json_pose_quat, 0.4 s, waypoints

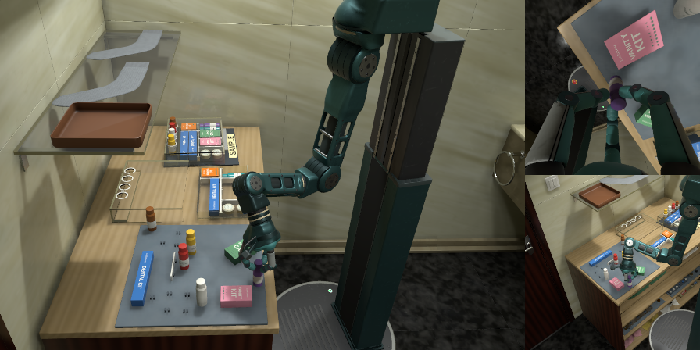R 350 175 91, 0 0 -100, 36 -93 0, 20, tips 0 -14 150, 17 10 151, -19 11 151. Base. Camera 592 1033 1014, -22 -79 -57, -97 24 4
{"arm": {"position": [0.350, 0.175, 0.091], "rotation": [0.000, 0.983, 0.183, 0.000], "gripper": 0.020, "thumb": [0.000, -0.014, 0.150], "index": [0.017, 0.010, 0.151], "middle": [-0.019, 0.011, 0.151]}, "base": [0.000, 0.000, 0.000]}

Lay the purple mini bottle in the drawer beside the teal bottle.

{"arm": {"position": [0.347, 0.144, 0.139], "rotation": [-0.026, 0.982, 0.169, 0.082], "gripper": 0.006, "index": [0.012, 0.007, 0.149], "middle": [-0.013, 0.007, 0.149]}, "base": [0.000, 0.000, -0.001]}
